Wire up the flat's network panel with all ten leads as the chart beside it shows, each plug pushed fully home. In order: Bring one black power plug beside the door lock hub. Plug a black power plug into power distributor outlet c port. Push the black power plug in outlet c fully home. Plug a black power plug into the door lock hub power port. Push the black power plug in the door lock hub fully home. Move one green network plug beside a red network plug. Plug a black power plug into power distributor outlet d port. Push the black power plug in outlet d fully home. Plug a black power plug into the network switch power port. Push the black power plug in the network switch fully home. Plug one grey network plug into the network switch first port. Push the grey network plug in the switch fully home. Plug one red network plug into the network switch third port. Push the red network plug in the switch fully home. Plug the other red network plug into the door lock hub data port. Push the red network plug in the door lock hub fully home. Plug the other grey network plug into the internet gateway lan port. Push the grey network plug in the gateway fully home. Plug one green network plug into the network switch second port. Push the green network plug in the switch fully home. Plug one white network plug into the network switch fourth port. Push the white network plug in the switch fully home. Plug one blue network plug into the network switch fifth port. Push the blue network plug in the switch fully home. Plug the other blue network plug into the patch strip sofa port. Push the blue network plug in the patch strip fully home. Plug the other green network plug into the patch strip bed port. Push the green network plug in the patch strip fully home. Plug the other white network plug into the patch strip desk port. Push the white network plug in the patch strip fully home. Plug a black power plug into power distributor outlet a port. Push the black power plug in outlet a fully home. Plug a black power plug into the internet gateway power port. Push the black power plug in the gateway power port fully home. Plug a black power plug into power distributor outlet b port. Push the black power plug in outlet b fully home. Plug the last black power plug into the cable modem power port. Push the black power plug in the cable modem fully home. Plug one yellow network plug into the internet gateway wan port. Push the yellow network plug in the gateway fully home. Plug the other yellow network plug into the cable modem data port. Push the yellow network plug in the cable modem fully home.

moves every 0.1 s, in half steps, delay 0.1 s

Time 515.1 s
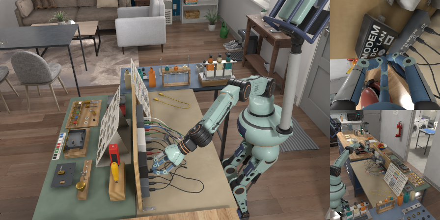C535 R484724464423562488562578505003t500496644i512504646m488504646e584671540

R500500500
R502500500
hold
R500500500i486497493m514497493
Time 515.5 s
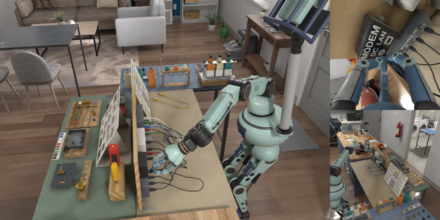C535 R484724464423562488562578505004t500496644i512504646m488504646e584671540

R496500501
Rt500501499
R496500499
hold
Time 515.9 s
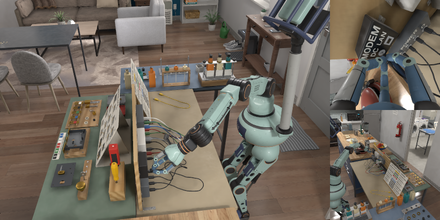C535 R484724465423562488562578505004t500496644i512504646m488504646e584671540

Rt500501500
Ri486498493
Rt500503499i483496492m516496492
Ri482496491m518495491
R496500501t500503498m518495490
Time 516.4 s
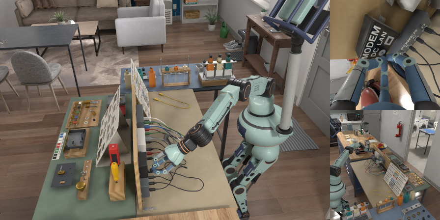C535 R484724464423562488562578505003t500497644i512505646m488504646e584671540

Rm518495491
R494502501
Rt500502499
hold
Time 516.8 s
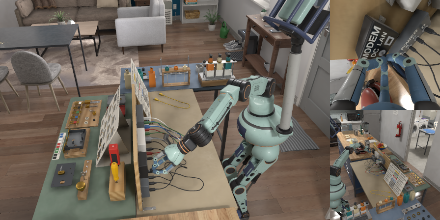C535 R484724464423562488562578505003t500497643i512505646m489505646e584671540

R494500501m518495490
hold
hold
Ri482496490
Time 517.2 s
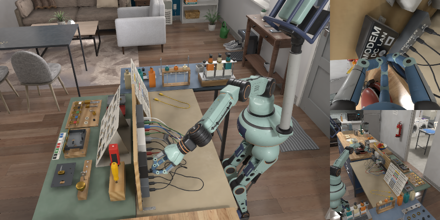C535 R484724465423562488562578505003t500497643i512505646m489505646e584672540

Ri480495489m520495489
R492502501t500503499
Rm521495489
R492502501i479495489
R490504500
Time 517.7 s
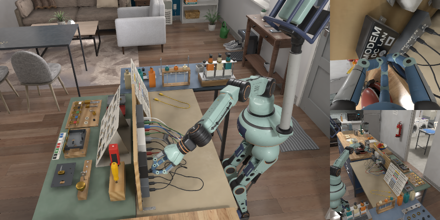C535 R483724464423562488562578505003t500497643i512505646m489505646e584672540

R490504500
R488504500m521494488
hold
Rt500501499
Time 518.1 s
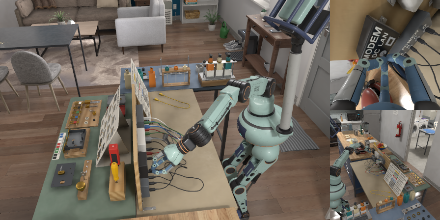C535 R483724464423562488562578505003t500498643i512506646m489505646e584673540

R489504502i479494488
hold
Rt500501500
Rm522495488
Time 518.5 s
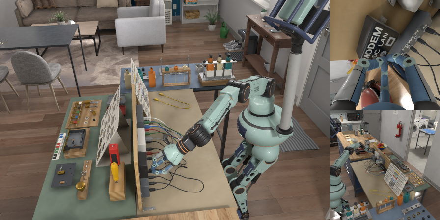C535 R483724464423562488562578505003t500498643i511506646m489505646e584673540

hold
hold
hold
R494504501i484494492m516494491
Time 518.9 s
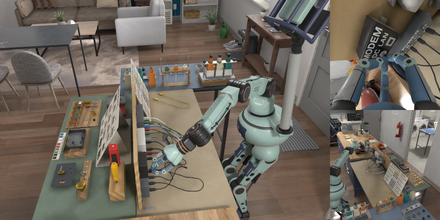C535 R483724464423562488562578505003t500498643i512506646m489505646e584673540

R498504502t500501500i494498498m506498498
R498504502t500499500i501501500m499501500
R502502502t500497500i502502500m498502500
R520500501t500495500i503502500m497502500
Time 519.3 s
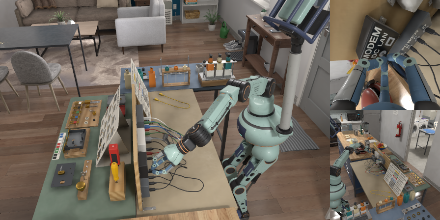C535 R483724465423562488562578505005t500497644i513506647m487506647e584672540

R540496501
R534496502
Rt500495501i499500500m501500500
Rt500493502m501501500
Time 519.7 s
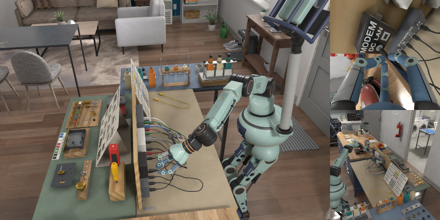C535 R489724465423562488562578505012t500492644i515508647m485507647e587666541

Rt500493502
Ri499500500
R500498500t500502501i495498500m505497500
R496498499
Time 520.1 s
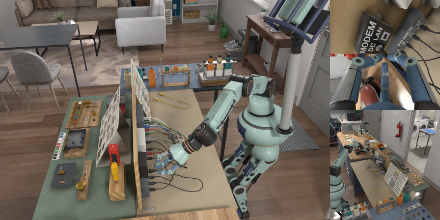C535 R489724465423562488562578505016t500485646i514508647m486508647e587666541

R494498501t500504501i495498500m506497500
R494500501t500504500i495497499m506497499
R496502499t500505500i495497500m506497499
R496506499t500505500i495497500
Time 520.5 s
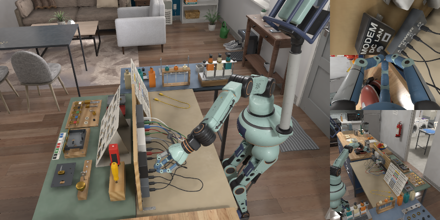C535 R488724465423562488562578505003t500490647i508505647m492504647e586666541

R496506499t500505500
R494502499t500503498i495497497m505497497
R490498500i495497496
R486498500
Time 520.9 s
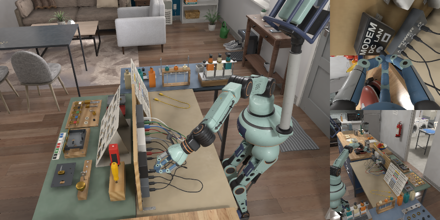C535 R487724465423562488562578505000t500493647i507505648m493504648e586668541

R482496501
R479496503500500502500t500504498i492493495m509494495
R477496504
R475496504
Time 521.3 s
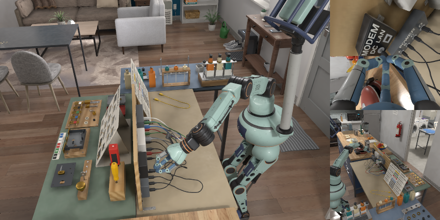C535 R487723465423563488562578505002t500495645i507508647m492507648e585669541

R473498503
R473502503
R477502502t500499500i495494497m506494496
R475502504i495494497
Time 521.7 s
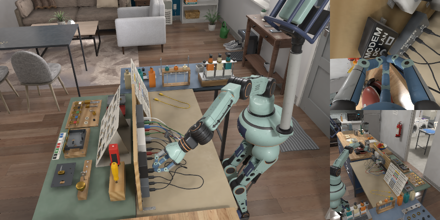C535 R485722465423563488563578505002t500495645i508508647m492508648e585669541

Rt500502499i492492495m509491494
Ri492491495
hold
hold
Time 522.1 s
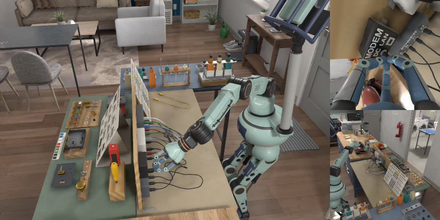C535 R485722465423563488563578505003t500496644i507509647m492509648e584670541

hold
hold
hold
R490504500500500502500
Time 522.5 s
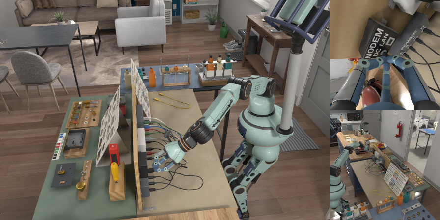C535 R485722465423563488563578505003t500497644i507509647m492509648e584670541

R503504496i492491495m510490494
R507502497t500497501i496494497m506493496
R508498499500500500500t500491501i503499498m498499498
R514492502t500487501i508503499m492503499
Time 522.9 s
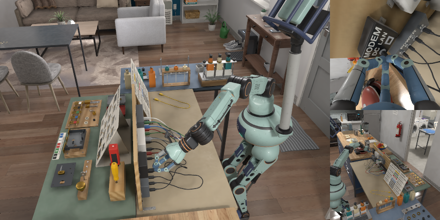C535 R486722465423563488563578505000t500494645i507505647m493505647e585668541

R519486505t500489501i509504500
R523482506m493504501
R523478508i503502501
R533474518500502500500
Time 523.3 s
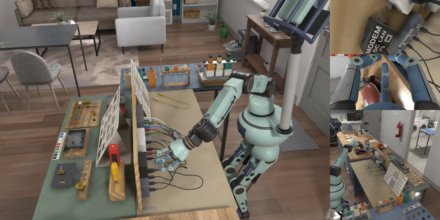C535 R490719466423563487563578505020t500482646i515509646m485509647e587663543

R547470532500504500500t500497500i503502500m497502500
R562468555500506498500
R570472577502508498500
R569480597502510498500
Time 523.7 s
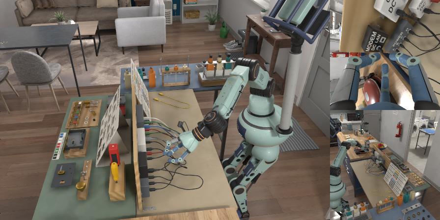C535 R502713475423563490563578503025t500479646i518510646m482510647e594649550

R562490610502512498500
R551500614501512496500
R542508621501512496500
R532512623503512496500
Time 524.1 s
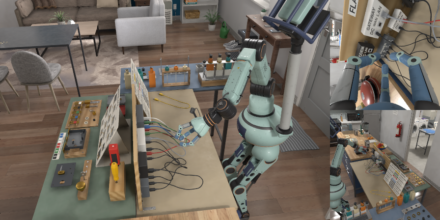C535 R515711500422563495563578499027t500479646i518511646m482511647e603631565

R525514624502514498500
R519516625502514498500
R515518624503514496500
R509520627503516496500
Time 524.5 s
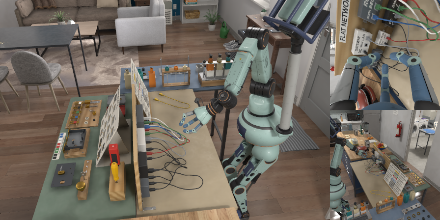C535 R520714527423564503563577494027t500479646i518511646m482511647e609622580

R505522627502516498500
R500522628502514498500
R496522627500514498500
R493524627500516498500
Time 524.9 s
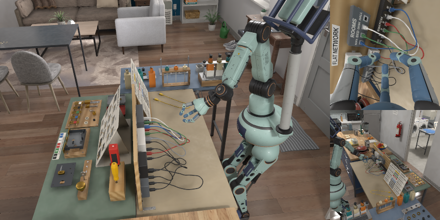C535 R521719555424565511563576488027t500479646i518511646m482511647e613618591

R489526624502516498500
R487528624502516498500
R483528621502514498500
R479528622502514498500
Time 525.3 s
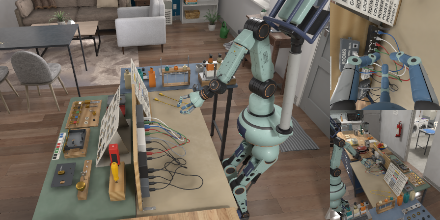C535 R519724583427566519563575481027t500479646i518511646m482511647e614616598

R477530622502516498500
R473532623500516498500
R470534619500514498500
R465536620502514500500
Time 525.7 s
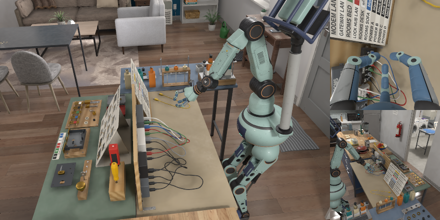C535 R513732613431567527562574473027t500479646i518511646m482511647e605619603

R464536618502514500500
R460538615502512498500
R458540615502512498500
R454542614500512500500
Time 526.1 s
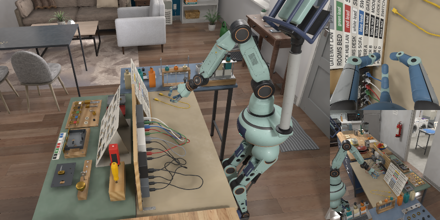C535 R506740636434568533560574469027t500479646i518511646m482511647e596623608

R453544610500512500500
R449546607502510500500
R448550605502510500500
R451552595502508500500
